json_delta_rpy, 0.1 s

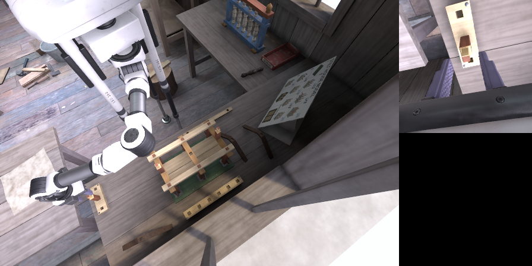R 445 -512 129, 1 0 -100, 17 99 0, 40. Base. Camera 895 -154 956, -36 25 -90, 66 75 -6

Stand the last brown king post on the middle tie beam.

{"arm": {"position": {"x": 0.3, "y": 0.0, "z": -9.6}}}
